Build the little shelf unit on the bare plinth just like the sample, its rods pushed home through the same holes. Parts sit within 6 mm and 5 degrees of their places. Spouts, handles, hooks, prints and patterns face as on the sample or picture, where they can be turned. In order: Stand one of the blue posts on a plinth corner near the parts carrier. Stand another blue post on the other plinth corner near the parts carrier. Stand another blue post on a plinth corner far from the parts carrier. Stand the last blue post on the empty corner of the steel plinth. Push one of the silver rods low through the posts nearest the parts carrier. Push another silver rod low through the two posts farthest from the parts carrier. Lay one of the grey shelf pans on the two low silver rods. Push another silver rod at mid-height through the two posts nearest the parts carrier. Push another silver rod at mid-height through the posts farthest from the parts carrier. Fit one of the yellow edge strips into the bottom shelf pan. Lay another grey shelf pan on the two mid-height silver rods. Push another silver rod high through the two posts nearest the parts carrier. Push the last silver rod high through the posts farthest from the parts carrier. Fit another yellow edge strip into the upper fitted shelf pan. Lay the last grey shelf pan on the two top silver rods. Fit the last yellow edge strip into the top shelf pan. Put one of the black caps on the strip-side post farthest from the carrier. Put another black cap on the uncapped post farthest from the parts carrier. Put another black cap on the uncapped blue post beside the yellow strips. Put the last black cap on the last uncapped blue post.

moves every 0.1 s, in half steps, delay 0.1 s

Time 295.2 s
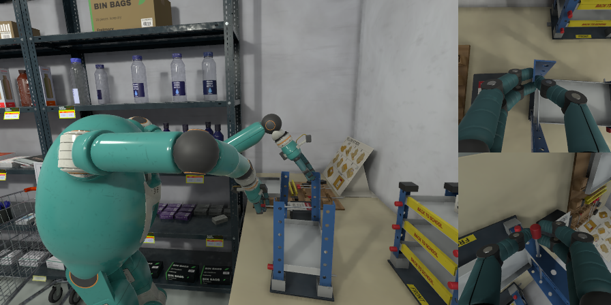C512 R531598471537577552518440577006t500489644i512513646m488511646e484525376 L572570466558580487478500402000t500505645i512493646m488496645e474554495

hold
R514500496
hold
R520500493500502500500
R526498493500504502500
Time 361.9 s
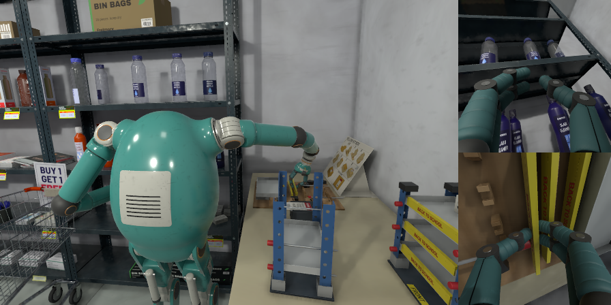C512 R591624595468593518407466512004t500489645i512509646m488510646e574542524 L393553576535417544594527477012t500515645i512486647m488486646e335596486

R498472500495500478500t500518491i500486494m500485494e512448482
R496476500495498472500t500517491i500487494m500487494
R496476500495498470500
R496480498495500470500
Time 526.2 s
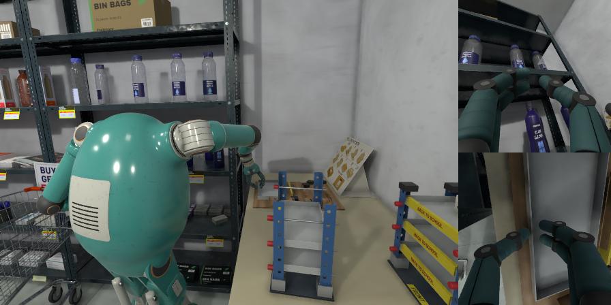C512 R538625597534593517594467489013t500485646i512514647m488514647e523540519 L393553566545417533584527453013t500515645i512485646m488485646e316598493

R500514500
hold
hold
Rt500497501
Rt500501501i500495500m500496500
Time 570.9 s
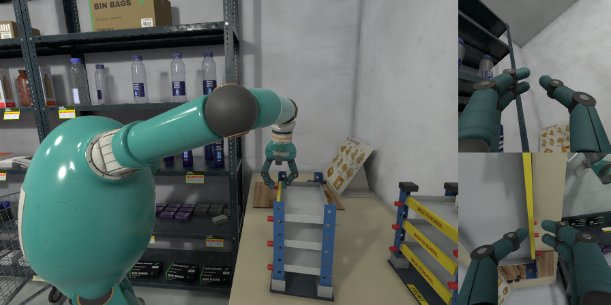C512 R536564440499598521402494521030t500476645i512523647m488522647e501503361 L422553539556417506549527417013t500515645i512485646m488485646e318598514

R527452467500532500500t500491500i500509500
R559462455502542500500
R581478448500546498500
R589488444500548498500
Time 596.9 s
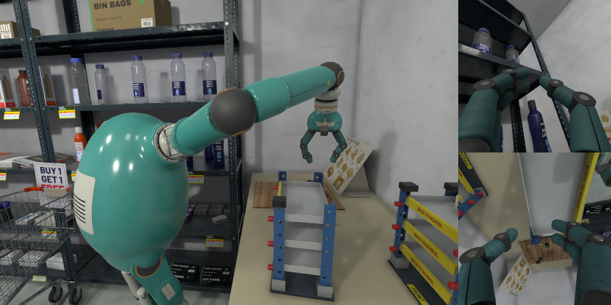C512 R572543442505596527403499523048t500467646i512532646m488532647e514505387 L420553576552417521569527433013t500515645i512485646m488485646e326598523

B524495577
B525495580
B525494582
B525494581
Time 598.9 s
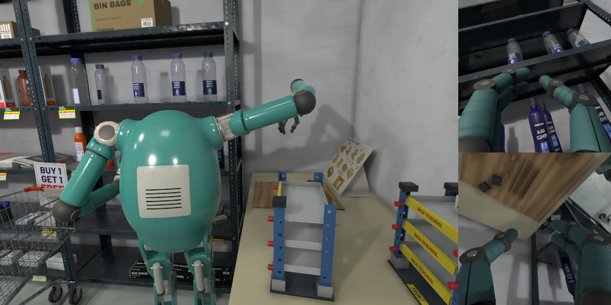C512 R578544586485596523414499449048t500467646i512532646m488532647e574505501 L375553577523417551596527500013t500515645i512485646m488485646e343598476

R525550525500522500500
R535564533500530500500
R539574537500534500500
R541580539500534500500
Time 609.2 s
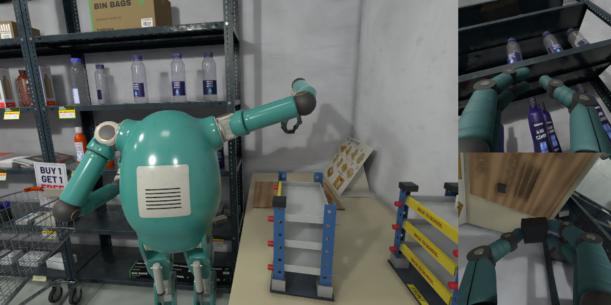C512 R582543585488596524406497466029t500477645i512523647m488524646e574506497 L376553578524417551596527498013t500515645i512485646m488485646e342598477

B482506458
B479507449
B476508441
R500500500 B473510434
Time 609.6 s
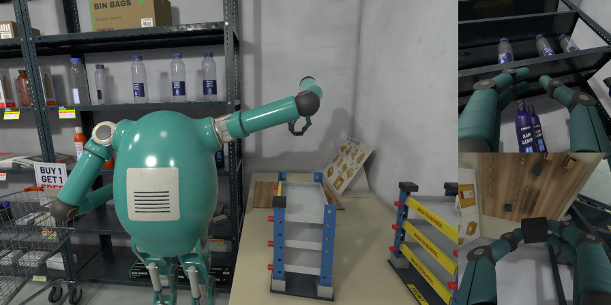C512 R588543557492596526402497479029t500477645i512523647m488524646e567506469 L383553578531417547595527485013t500515645i512485646m488485646e335598483

B470511428
B468512424
B468512422
B468512422
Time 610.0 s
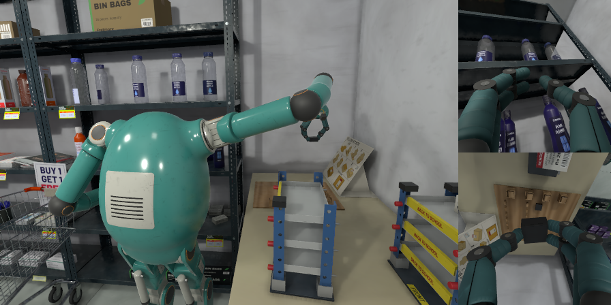C512 R590543509497596527400497501029t500477645i512523647m488524646e550506427 L395553575540417539590527465013t500515645i512485646m488485646e327598494

B468512422
R500500502498500500500 B468512423
B470511426
B472510432
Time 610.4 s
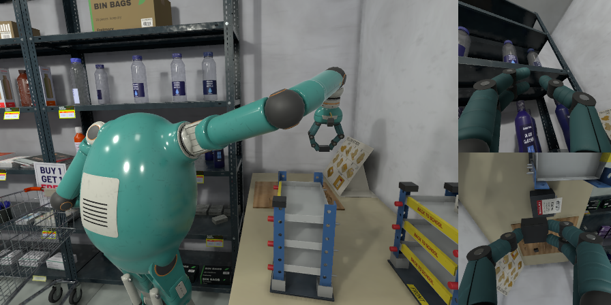C512 R581542461504596526403497524029t500477645i512523647m488524646e523506391 L406553570548417529579527445013t500515645i512485646m488485646e321598507

B475509437
B478508445
B481507454
B485505464
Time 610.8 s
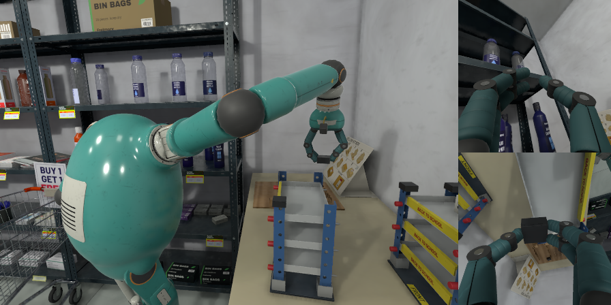C512 R566542425508596525409497542029t500477645i512523647m488524646e498506369 L414553565553417519568527431013t500515645i512485646m488485646e319598517

B489504474
B493502484
hold
hold
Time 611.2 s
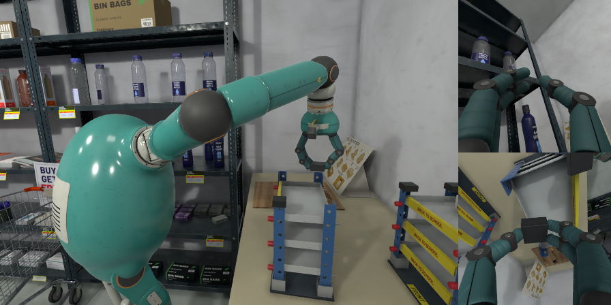C512 R558542412510596525412497548029t500477645i512523647m488524646e490506362 L416553562554417516563527427013t500515645i512485646m488485646e319598520

hold
hold
hold
hold
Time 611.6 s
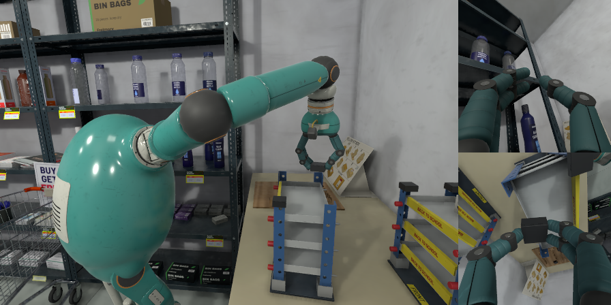C512 R559543413510596524412497548029t500477645i512523647m488524646e490506362 L417553562554417516563527427013t500515645i512485646m488485646e319598520

hold
hold
R508500490500496500500
R515502478500488500500
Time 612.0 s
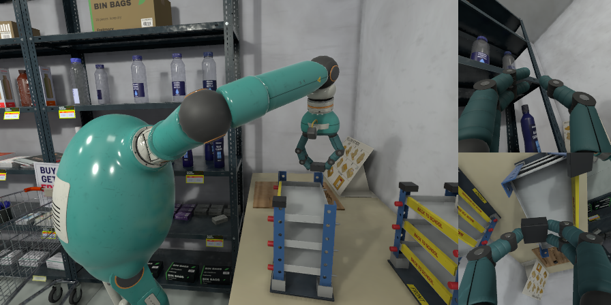C512 R560542412510596525412497547029t500477645i512523647m488524646e490506363 L417553562554417516563527427013t500515645i512485646m488485646e319598520

R523518477500476500500
R530536483498466502500
R522548489498468502500
R508550494498480500500
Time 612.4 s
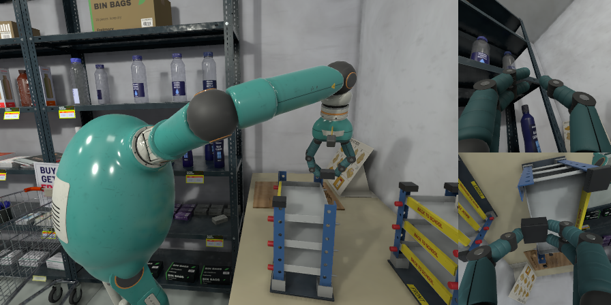C512 R565549408503597525404496527029t500477645i512523647m488524646e494506365 L417553562554417516563527427013t500515645i512485646m488485646e319598520

R500542492
R498530490500498500500
R498514492
Rt500518494m500484495
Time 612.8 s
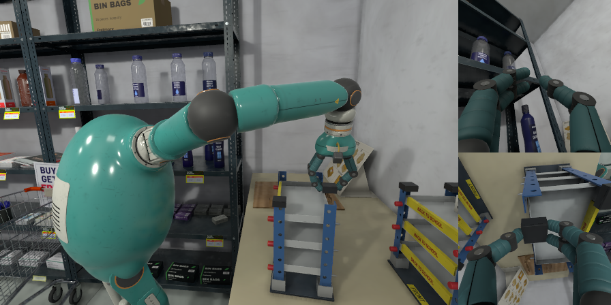C512 R565556406502597525403496523029t500477645i512523647m488524646e493506364 L417553562554417516563527427013t500515645i512485646m488485646e319598520

hold
hold
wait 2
R500500502
hold
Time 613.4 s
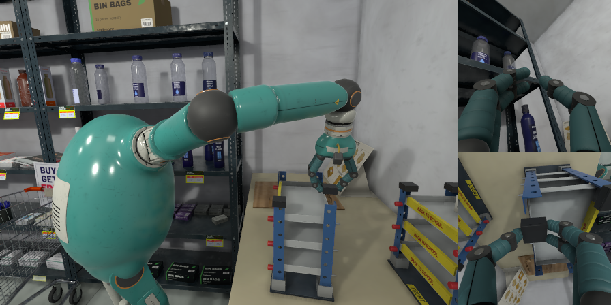C512 R564556406502597525403496524029t500476646i512523647m488523646e493506364 L417553562554417516563527427013t500515645i512485646m488485646e319598520

hold
hold
R500504484510500504500
R497508470518500510500
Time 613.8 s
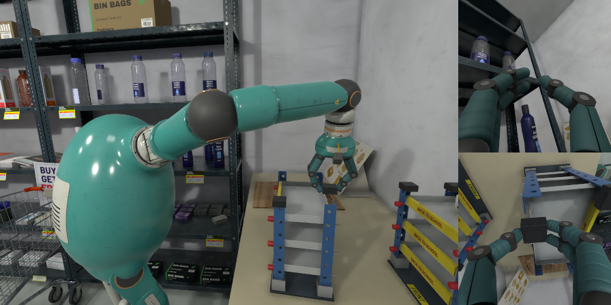C512 R564556406501596528403494523029t500476646i512523647m488523646e493506364 L417553562554417516563527427013t500515645i512485646m488485646e319598520

R497512460522500513500
R497514462522500513500
R499516476514500508500
R500514492
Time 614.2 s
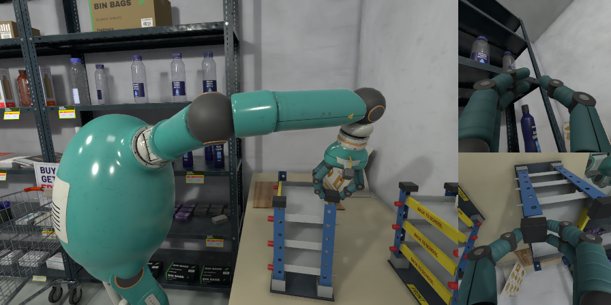C512 R564559399493591541404483522029t500476646i512523647m488523646e493507364 L417553562554417516563527427013t500515645i512485646m488485646e319598520

R498510502502500500500
R494506508500500500500
R494502508498500498500
R494500508494500496500
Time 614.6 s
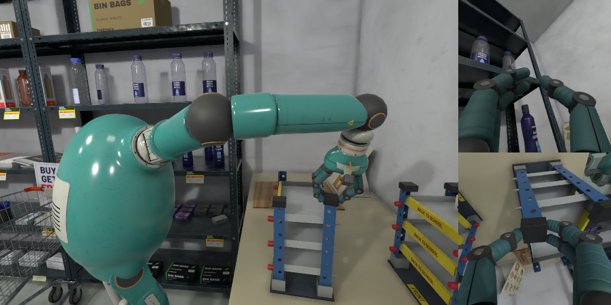C512 R563561400493591541404483522029t500476646i512523647m488523646e493508363 L417553562554417516563527427013t500515645i512485646m488485646e319598520

R494502508482500490500
R496504508474500485500
R498508506480500489500
R500512502490500494500t500520492i500483494m500484494
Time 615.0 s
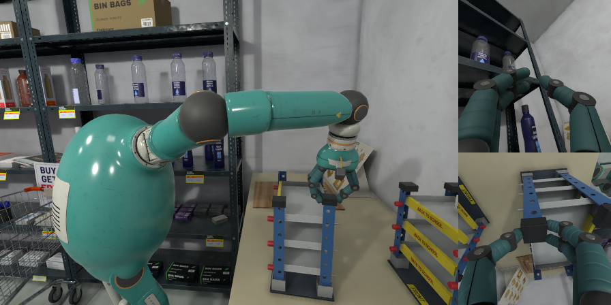C512 R562561401501596528403495523029t500476646i512523647m488523646e490506362 L417553562554417516563527427013t500515645i512485646m488485646e319598520

hold
R500508498t500523491i500481493m500482493
Rt500526489i500479492m500480492
Rt500527489i500478492m500479492
R500508500
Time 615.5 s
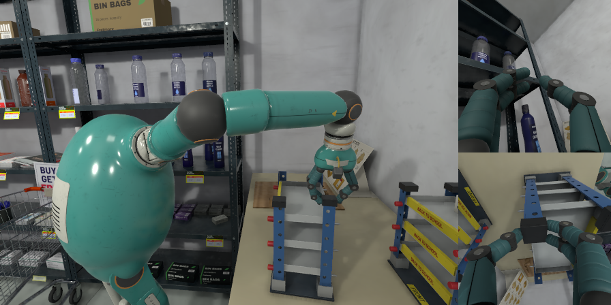C512 R562562401503596526403496523029t500477645i512522646m488523645e489506362 L417553562554417516563527427013t500515645i512485646m488485646e319598520

R500516498
R500526496
R500532496500500500500
R502534496
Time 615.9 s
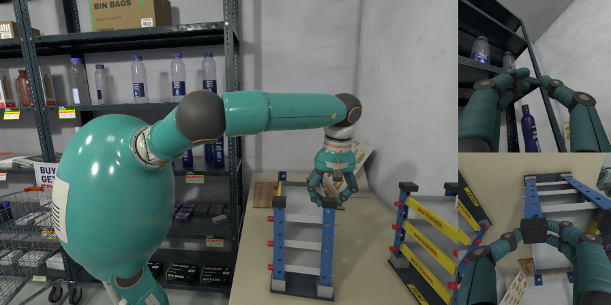C512 R562564401503596527403497523028t500477645i512522646m488523645e489506362 L416553562554417516563527427013t500515645i512485646m488485646e319598520

R502526496
Rt500527488m500481494
hold
hold
R500510498t500514495i500488497m500489497
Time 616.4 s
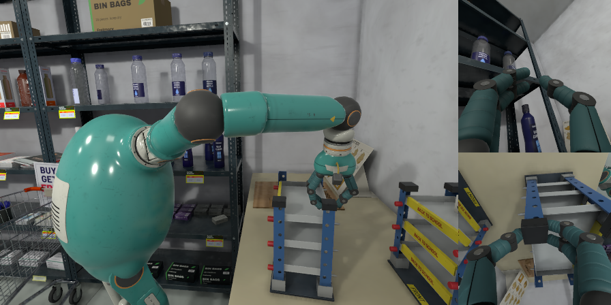C512 R562565400504596527403497523028t500478645i512523646m488524645e489506362 L416553562554417516563527427013t500515645i512485646m488485646e319598520

R500500498t500499500i500499500m500499500
R502500498t500498500i500501500m500501500
Rt500497500i500502500m500502500
Rt500497500i500503500m500503500
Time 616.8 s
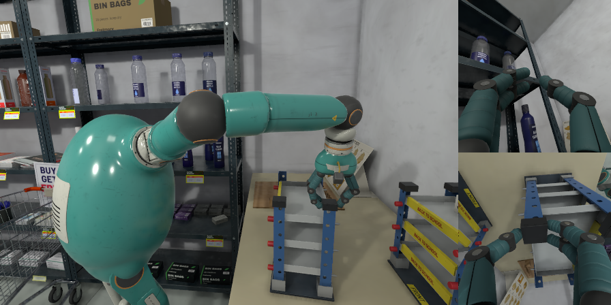C512 R562564400503596526403496523033t500474645i512525646m488525646e489506362 L417553562554417516563527427013t500515645i512485646m488485646e319598520

R500498500t500493500i500507500m500507500
R500486500t500493500e498506496
R500470502
R500450502502500498500m500502501
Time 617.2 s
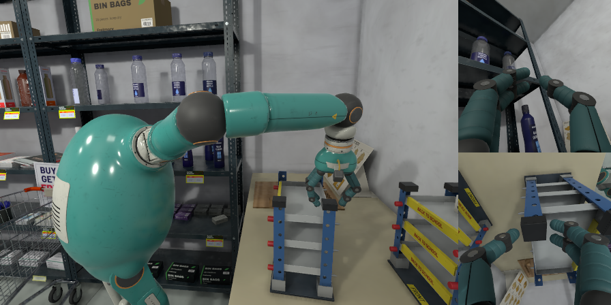C512 R562562400503596527403496523045t500468645i512530646m488531646e489507362 L417552562554417516563527427013t500515645i512485646m488485646e319598520

R498436502500502498500i500501500
R494424504498506500500t500500501
R490424512496508502500
R477450531494508502500
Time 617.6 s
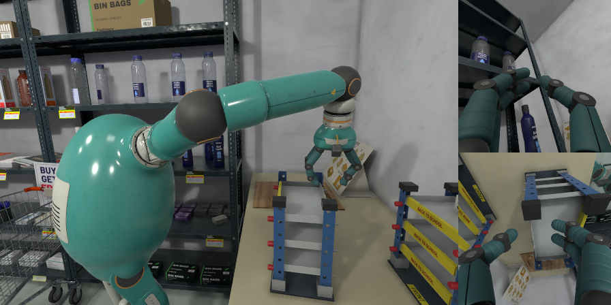C512 R561546401505597526404497527048t500467646i512532646m488532647e489506362 L417553562554417516563527427013t500515645i512485646m488485646e319598520

R463478547494508502500
R465496541496506502500
R477500529498504500500
R488500514
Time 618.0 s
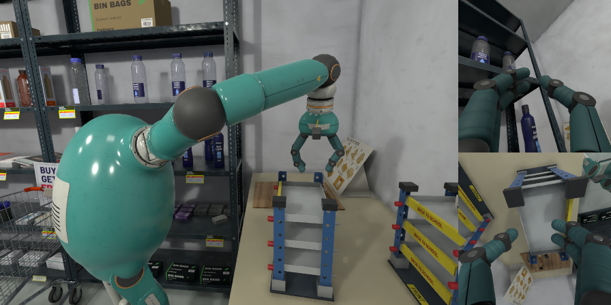C512 R554543409505597522405498532048t500467646i512532646m488532647e487505361 L417553562554417516563527427013t500515645i512485646m488485646e319598520

hold
hold
hold
B501500503
B505499511
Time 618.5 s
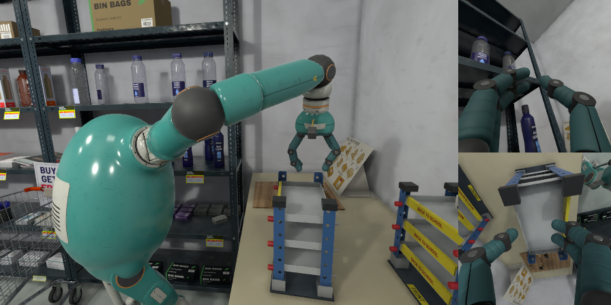C512 R554543410505597522405498532048t500467646i512532646m488532647e488505362 L417553562554417516563527427013t500515645i512485646m488485646e319598520

B511497522
B516496534
B521495545
R502502502 B526495554
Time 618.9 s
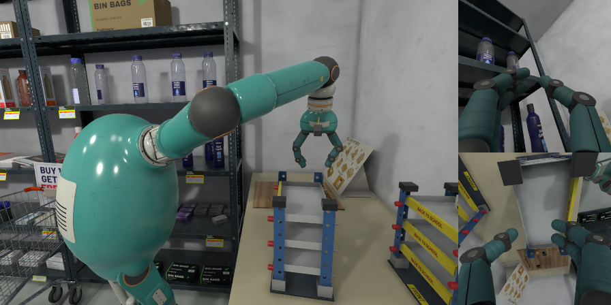C512 R563543424503597522403498524048t500467646i512532646m488532647e503505373 L414553565553417520568527432013t500515645i512485646m488485646e320598515

B529494562
B532494569
B535493575
B536493576
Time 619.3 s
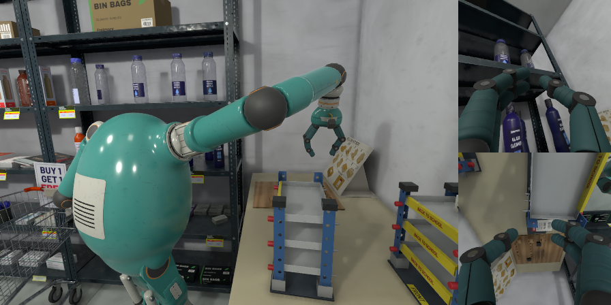C512 R579543463499597523400498505048t500467646i512532646m488532647e532505402 L406553572548417530580527447013t500515645i512485646m488485646e324598504

B537493578
B536494577
B535494575
B532494569
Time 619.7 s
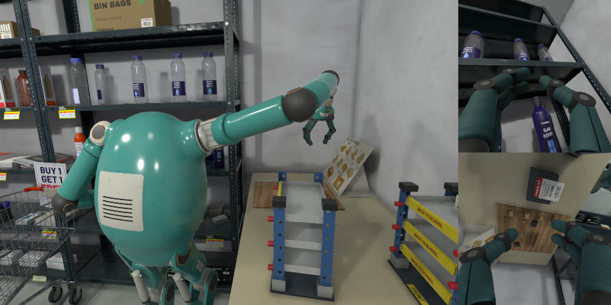C512 R589543512494597522402498481048t500467646i512532646m488532647e557505443 L395553578540417540590527467013t500515645i512485646m488485646e331598493

B529494563
B526495556
B522495547
B517496536
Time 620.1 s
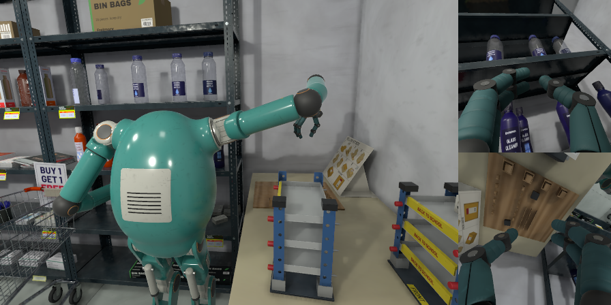C512 R588543552490597520407498464048t500467646i512532646m488532647e569505475 L386553581532417547595527484013t500515645i512485646m488485646e337598486

B512497525
B506499513
hold
hold
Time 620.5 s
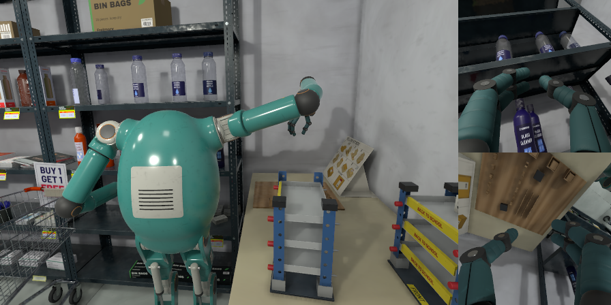C512 R586543566489597519409498458048t500467646i512532646m488532647e571505485 L382553582528417549596527490013t500515645i512485646m488485646e340598484

hold
hold
hold
hold
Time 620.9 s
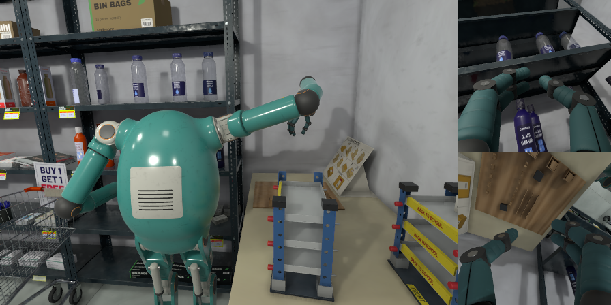C512 R586543565489597520409498458048t500467646i512532646m488532647e571505484 L382553582528417549596527490013t500515645i512485646m488485646e340598484

hold
R506500516500502500500
R517500534498502500500
R527500557496504498500
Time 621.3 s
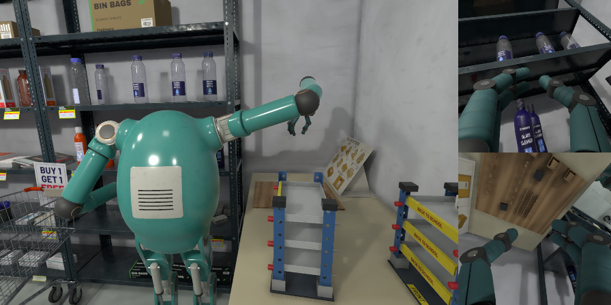C512 R587543568489597520409498459048t500467646i512532646m488532647e572504488 L382553582528417548596527490013t500515645i512485646m488485646e340598484

R536500575496506498500
R540500589494508498500
R542500593494508498500
R544500593496508498500
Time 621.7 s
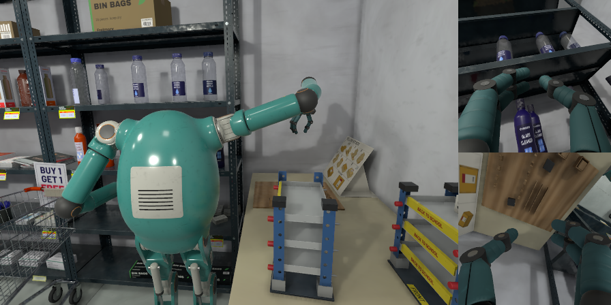C512 R595543584490598516407497463048t500467646i512532646m488532647e576504509 L382553582528417549596527490013t500515645i512485646m488485646e340598484

R544504591496508496500
R542522585494510496500
R538544577494512496500
R529568551494512496500
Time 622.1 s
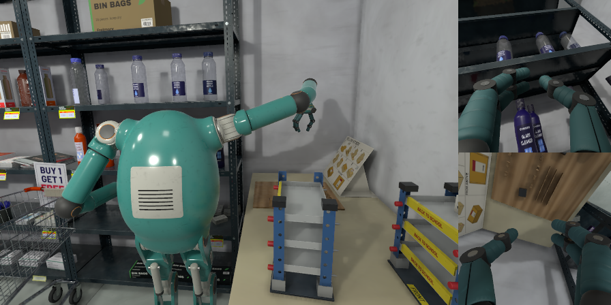C512 R604546603492599512405496470048t500467646i512532646m488532647e574507534 L382553582528417549596527490013t500515645i512485646m488485646e340598484

R521588527494510496500
R512598508496510496500e506524506
R508600498496510498500e506520494
R506600496496510498500
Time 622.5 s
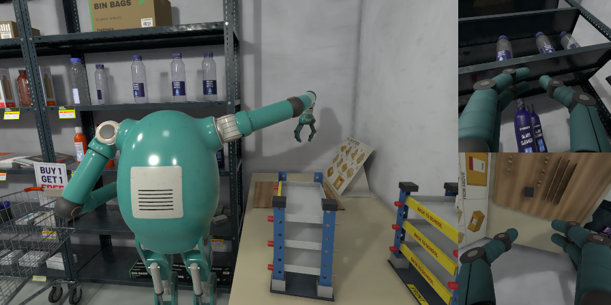C512 R607566609495600508403497477048t500467646i512532646m488532647e574513538 L382553582528417549596527490013t500515645i512485646m488485646e340598484

R504602498496510498500
R504604498496508500500
R506600498496508500500
R508600496494510498500
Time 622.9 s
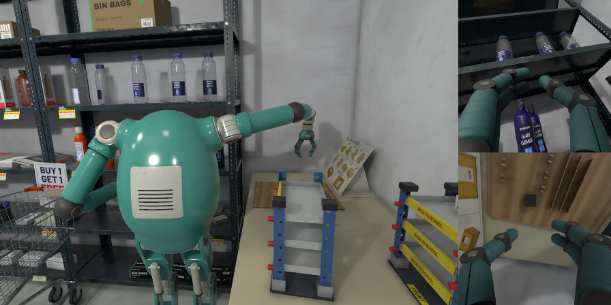C512 R608588608496600505401496484048t500467646i512532646m488532647e575520541 L382553582528417549596527490013t500515645i512485646m488485646e340598484

R506600498494510498500
R504596498496508498500e493542526
R504586498496508498500e491540526
R504564498
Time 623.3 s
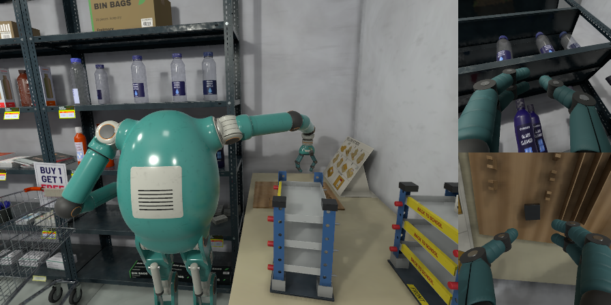C512 R610609607497600501400497491048t500467646i512532646m488532647e573530546 L382553582528417549596527490013t500515645i512485646m488485646e340598484

R502546498498504500500
R502518500
hold
hold
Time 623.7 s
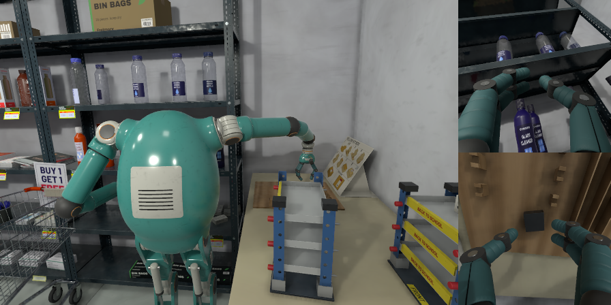C512 R610617607497600500400497494048t500467646i512532646m488532647e572534548 L382553582528417549596527490013t500515645i512485646m488485646e340598484

R500514500500496498500
R498528498500494498500
R498534498
R498530500500498500500
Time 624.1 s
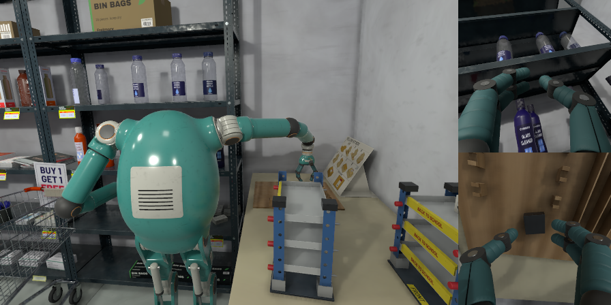C512 R610621607498600500400498491048t500467646i512532646m488532647e572537549 L382553582528417549596527490013t500515645i512485646m488485646e340598484

R500528500
R500524500
R500514500
hold
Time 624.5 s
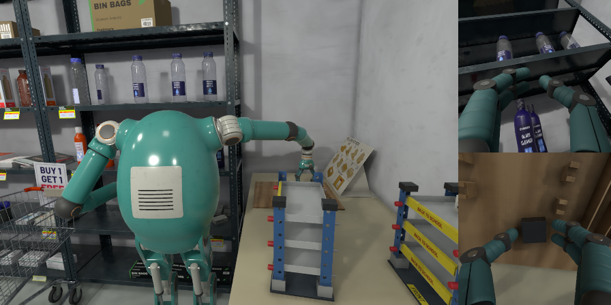C512 R610627607498600500400498491048t500467646i512532646m488532647e571540550 L382553582528417549596527490013t500515645i512485646m488485646e340598484

R500500500
hold
Rt500505500i500496500m500496500
Rt500506500i500495500m500495500
Rm500495500
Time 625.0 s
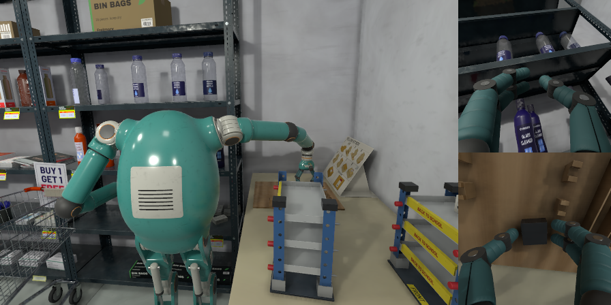C512 R610627607498600500400498491042t500470646i512529646m488530647e571540550 L382553582528417549596527490013t500515645i512485646m488485646e340598484

Rt500506500i500495500m500495500
Rt500506500i500495500m500495500
Rt500506500m500495500
Rt500501500i500499500m500495500
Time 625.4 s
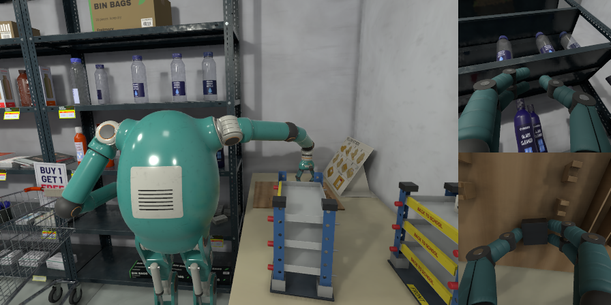C512 R610627607498600500400498491033t500475646i512525647m488525647e571540550 L382553582528417549596527490013t500515645i512485646m488485646e340598484

Rt500511496i500493498m500492498
Rt500521491i500485495m500485495
Rt500529486i500479492m500479492
Ri500479493
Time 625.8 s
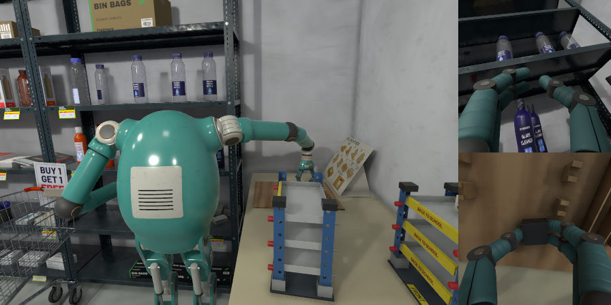C512 R610627607498600500400498491029t500478645i512524646m488524647e571540550 L382553582528417549596527490013t500515645i512485646m488485646e340598484

Rt500527488i500478493m500478492
hold
hold
R500490500
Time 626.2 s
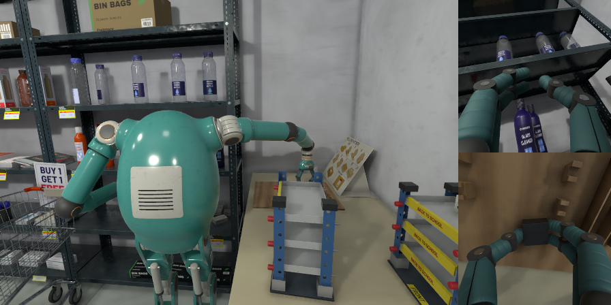C512 R610627607498600500400498491029t500478645i512524646m488524647e571540550 L382553582528417549596527490013t500515645i512485646m488485646e340598484

R500478500
R500466500
R500460500
R500464500
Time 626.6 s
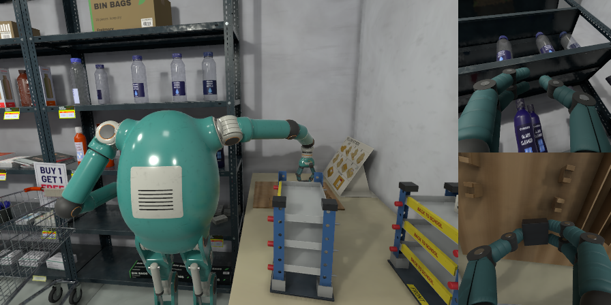C512 R610621607498600500400498491029t500478645i512524646m488524647e572536548 L382553582528417549596527490013t500515645i512485646m488485646e340598484

R500474500
R500488500
hold
hold
